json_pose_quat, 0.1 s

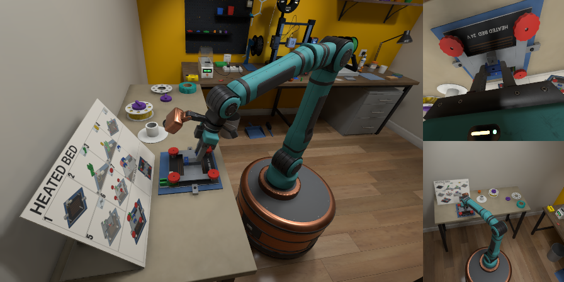R 523 365 77, 31 10 -95, -31 95 0, 30. Camera 424 906 563, 8 -79 -61, -99 -14 6
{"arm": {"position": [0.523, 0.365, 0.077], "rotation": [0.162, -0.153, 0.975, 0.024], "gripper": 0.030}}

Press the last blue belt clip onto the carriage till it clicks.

{"arm": {"position": [0.523, 0.365, 0.071], "gripper": 0.020}}
